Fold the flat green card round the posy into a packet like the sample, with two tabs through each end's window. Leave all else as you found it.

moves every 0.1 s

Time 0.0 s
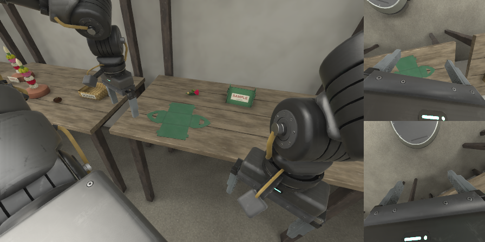C541 R539586286500600500423500564110e594500260 L451584366500600500423500564110e407491327 E541541

hold
B503500503
B510500512
B519500525
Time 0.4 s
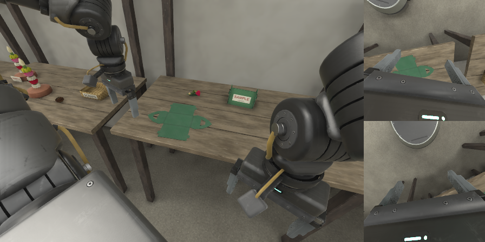C541 R540586286500600500423500564110e594500259 L451584366500600500423500564110e407492328 E541541

L500501502 B529501538
B538502549
L499501501 B547502558
B553503565
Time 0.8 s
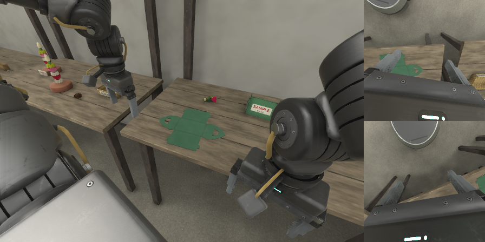C541 R540586286500600500423500564110e593500256 L451584366500600500423500564110e407492327 E541541

R500500501 B558504573
B562504578
B564505579
L499500500 B565505581
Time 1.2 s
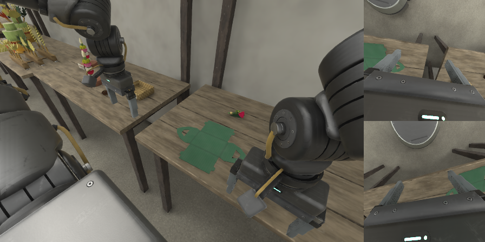C541 R539586286500600500423500564110e593500254 L451584366500600500423500564110e407492327 E541541

L499500500 B564505580
B560504573
B555504569
B550503562
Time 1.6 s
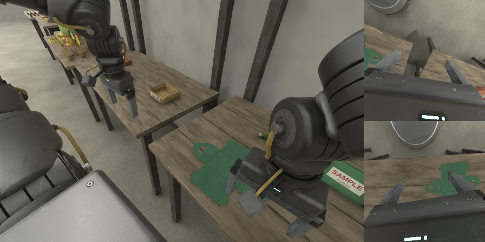C541 R539586286500600500423500564110e593500256 L451585366500600500423500564110e406492326 E541541

B543503553
L500499499 B535502543
R500500499 L501499499 B526502532
B516501518
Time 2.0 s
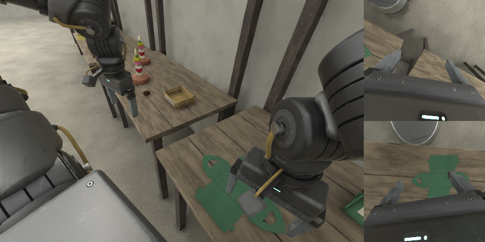C541 R539587286500600500423500564110e593500258 L451585366500600500423500564110e406492326 E541541

hold
R500499497 L501499498
hold
hold
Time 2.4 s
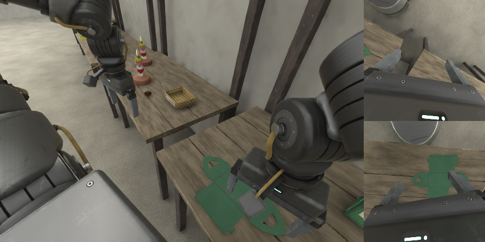C541 R539586286500600500423500564110e594500260 L451584366500600500423500564110e407492327 E541541

hold
hold
hold
hold
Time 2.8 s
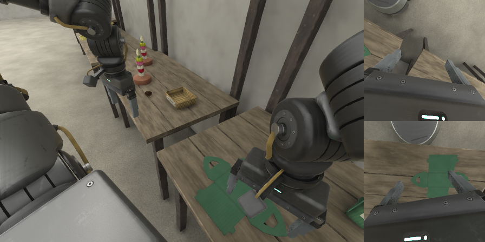C541 R539586286500600500423500564110e594500260 L451585366500600500423500564110e407492327 E541541

hold
hold
E497501
E479506
E449515
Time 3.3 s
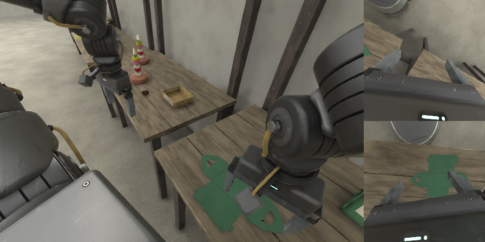C541 R537586287500600500421500561110e593500264 L446584364500600500421500561110e403491323 E538541

E415525
E389533
E378537
E385535
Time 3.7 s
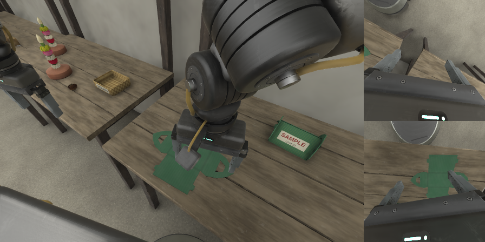C549 R510584298500600500402500521110e570497301 L394582328500600500402500521110e373489273 E513549

E410527
hold
hold
hold
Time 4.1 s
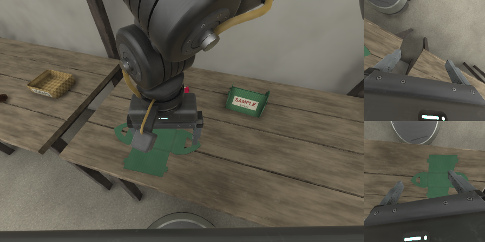C553 R493582299500600500400500497110e551496316 L374581301500600500400500497110e366488242 E499553

hold
hold
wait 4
L500501499501501498500
L500502498502502497500
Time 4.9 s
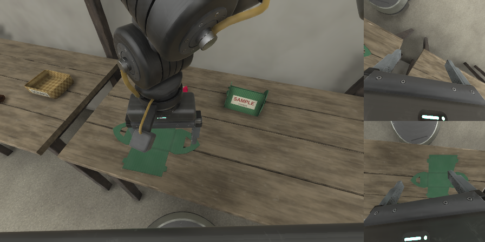C553 R493582299500600500400500496110e551496316 L374581300502600501400502497110e366488241 E499553

L499503498503503495500
L500504498504504493500
L501505498505505492500
L502506498506506491500
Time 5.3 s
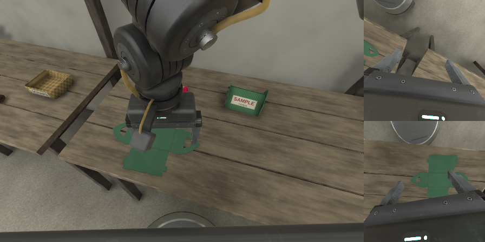C553 R493582299500600500400500496110e551496316 L374583299511599507401511504110e362493235 E499553

L504507499507508489500
L507509501509509488500
L510510504510511487500
L513511507512513487500
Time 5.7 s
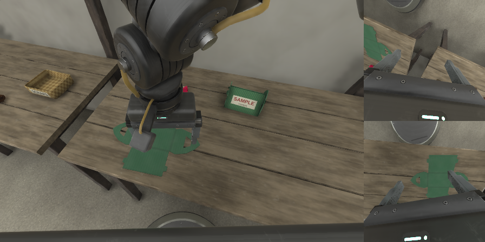C553 R493582299500600500400500496110e551496316 L377586300529594516406526520110e355505227 E499553

L517511509513515486500e482541488
L522510512515517486500e481548492
L526509516516519486500e482549498
L530507519518520486500e485549505
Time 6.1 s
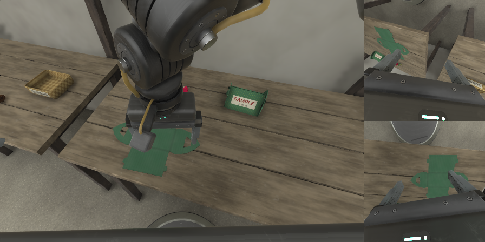C553 R493582299500600500400500496110e551496316 L386590305552582525420536548110e348523223 E499553

L534506520518520487500e488548511
L538503522518520488500e490547518
L541502523516520488500e491546527
L541500523514519490500e495539534
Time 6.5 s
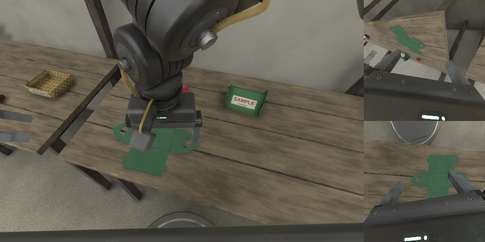C553 R493582299500600500400500496110e551496316 L401592314572565525444532576110e343542230 E499553

L542500522512518492500
L544499521510518494500e501526543
L544497519509518495500e505521547
L542494518508518498500e508511550
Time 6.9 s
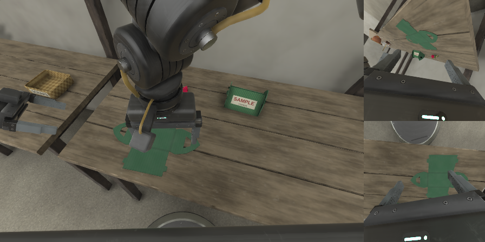C553 R493582299500600500400500496110e551496316 L418591323582556514468524592110e343553248 E499553

L541494515507517500500e510503549
L539492514507517502500e513495549
L536492512507516504500e515489546
L532491510507516505500e517483543
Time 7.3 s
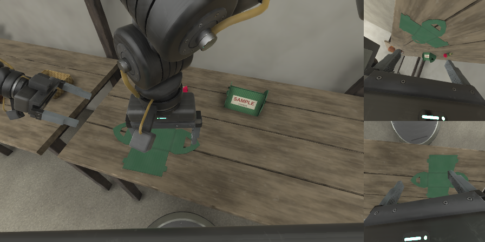C553 R493583299500600500400500496110e551496316 L434588328581558500490514598110e348552267 E499553

L528490508506514506500e517479538
L524491506506513507500e518479534
L521491505506512507500e519478530
L517492505505511507500e517476526
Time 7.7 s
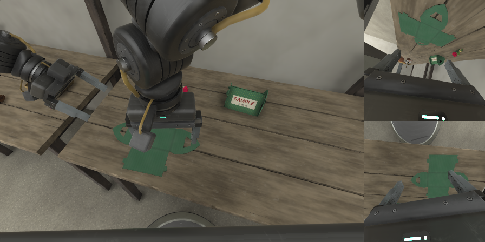C553 R493582299500600500400500496110e551496316 L443584331575566491507506600110e355543282 E499553

L513493505505509507500e516474520
L510493504505507507500e515476516
L508494503504506507500e513478513
L505495502503505506500e512483511
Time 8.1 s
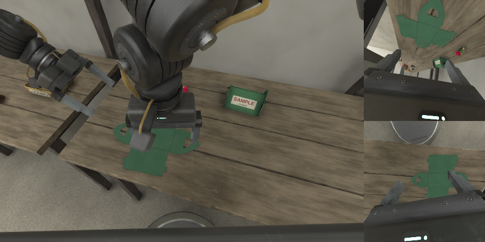C553 R493582299500600500400500496110e551496316 L447582333567573487517501599110e361534289 E499553

L504496502502504504500e509488508
L502497502502503503500e506491505
L501499501
hold
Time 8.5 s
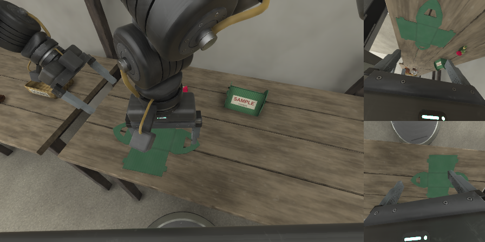C553 R493582299500600500400500496110e551496316 L447581333564576487520500598110e363530291 E499553

hold
hold
R501503514500510502460 L500504500500500500460
R502506530500521503460 L500509500500500500460
R504509546500529505460 L501515500500500500460
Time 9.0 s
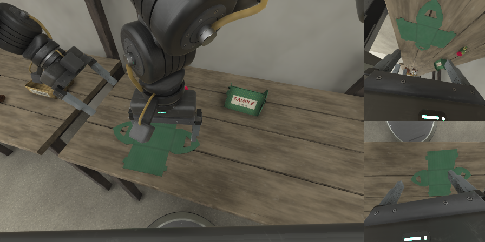C553 R493583304498600500400498509103e553498318 L447583334564576487520500598110e363531292 E499553

R504511555500532506460 L501517501
R504513561499534506465 L500519500500500500460
R504514565499535506500 L500520499500500500460
R504515568498536506500 L500521499500499500460
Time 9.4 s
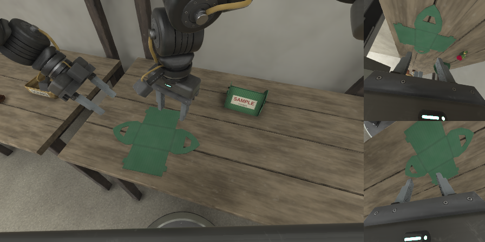C553 R494588328490600501416491553054e561507324 L447590333564576487520500598053e363535292 E499553

R505516568498535507500 L500521500500500500460
R504518567497535507500 L500521500500500500462
R504519566497535507500 L500521500e501507502
R504521566496535507500 L500521500
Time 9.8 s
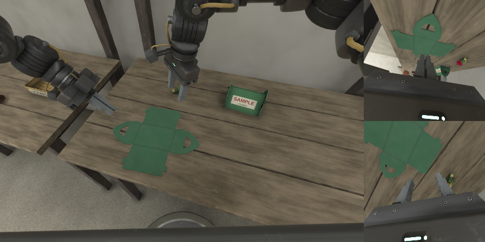C553 R496595355482598503452489587054e564518329 L448599333564576487520500598000e362539293 E499553

R504522564495535507500 L500520500
R504524560494534507500 L500520500
R502524553494532507500 L500518500
R501523541495528507500 L500514500
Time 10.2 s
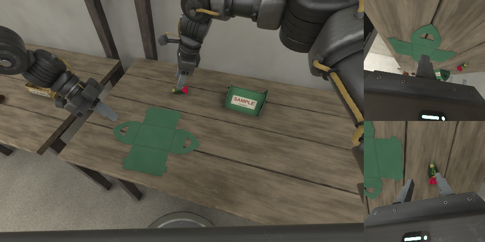C553 R497605379475597504497495600054e558530332 L448607333564576487520500598000e363542294 E499553

R500519529496523506500 L500510499
R501512515498515504500 L500505499
hold
R499499501
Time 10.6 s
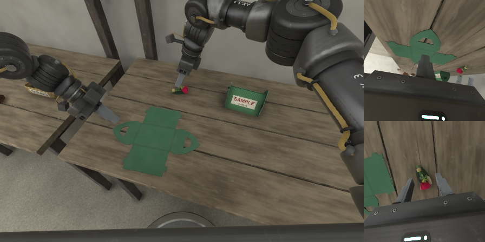C553 R498610386471595506520500598054e556536333 L448610333564576487520500598000e363544294 E499553

hold
L500500500
R500500500
R500505498500497500500
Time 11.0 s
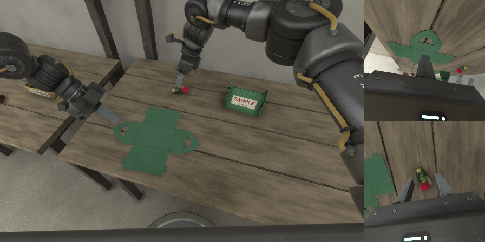C553 R497610386471595506520500598054e556536333 L448610333564576487520500598000e363544294 E499553

R499513495500491500500
R498521494500486499500
R499526495499485499500
R499524497500488500497
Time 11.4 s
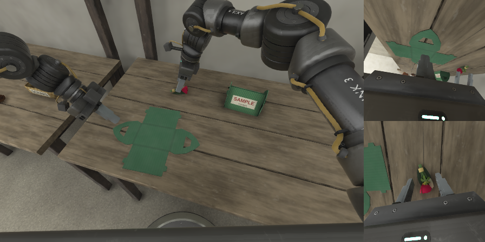C553 R497617385471596501504500600054e553540334 L448610333564576487520500598000e363544294 E499553

R500518499500494501496
R500510500
R501504500500500500497
hold
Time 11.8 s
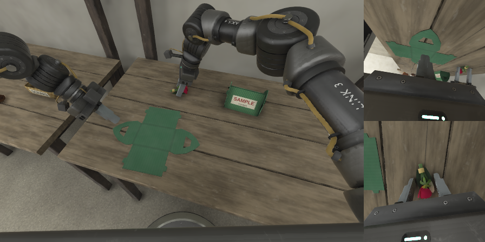C553 R497623384470595499499500600047e552543334 L447610333564576487520500598000e363544294 E499553

R500500500500500500497
hold
R500500500500500500497
hold
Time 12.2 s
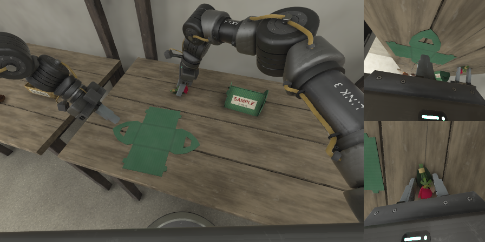C553 R497623384470595499498500600041e552543334 L447610333564576487520500598000e363544294 E499553

R500499499500501500497
hold
R500494498500500500500
R498483495
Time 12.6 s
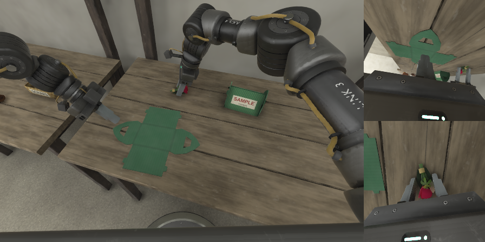C553 R497622384470596500499500600039e553543334 L447610333564576487520500598000e363544294 E499553

R495473486500501500497
R491470473500503500496
R487474460500504500509
R484480451500505500500
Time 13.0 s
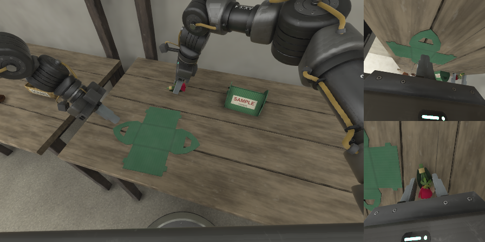C553 R494611375471596501503500600039e561536334 L448610333564576487520500598000e363544294 E499553

R481486445499505500500
R480492443499505500500
R480497442499505500500
R480502442499505500500
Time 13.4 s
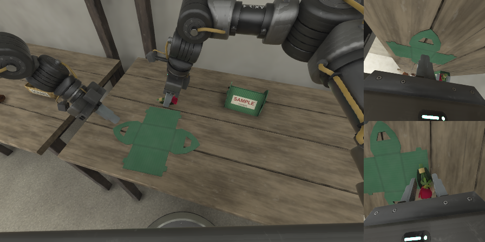C553 R486607352471596503510500599039e565535334 L448610333564576487520500598000e363544294 E499553

R481506444499505500500
R482510449500505500500
R485513457500505500500
R489516469500504500500
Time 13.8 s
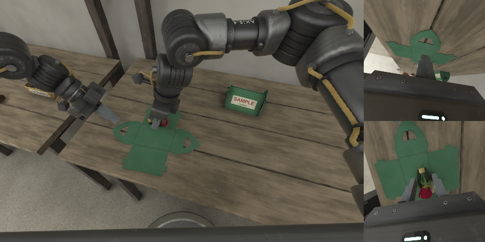C553 R479611332471596506517499599039e559538334 L448610333564576487520500598000e363544294 E499553

R494514482499503500500
R498509492
hold
hold
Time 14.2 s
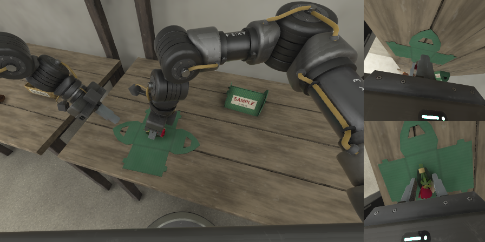C553 R478615327471596506520500598039e556540334 L448610333564576487520500598000e363544294 E499553

hold
R500509500
R501517501
R501519501e500511501
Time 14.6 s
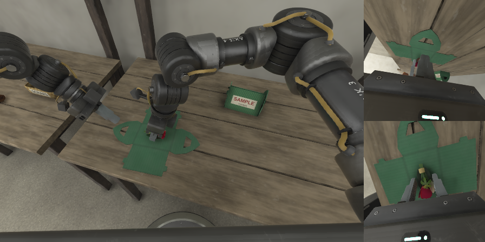C553 R478619327471596505520500598039e556543334 L448610333564576487520500598000e363544294 E499553

R501513501500500500519e499505500
R500507500
hold
hold
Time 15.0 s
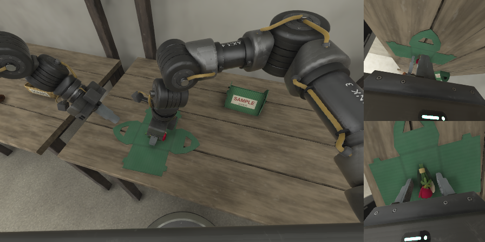C553 R478621327471596506520500598058e556544334 L448609333564576487520500598000e363544294 E499553

R500498500
R500489501
R499479504500500501528 L502500500
R498470514501500503500 L507501498
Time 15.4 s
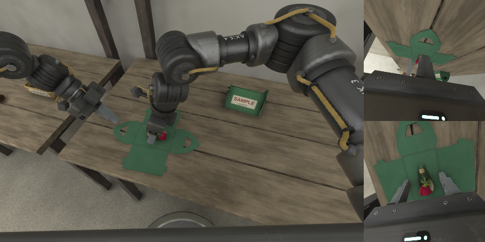C553 R478616328470595506520500598079e557541334 L448609333564576487520500598000e363544294 E499553

R496467524500500505500 L514502496
R494474536500501507500 L523504495
R493486541500500508500 L529506494e510503514
R493503543500500509500 L530510494e514506515
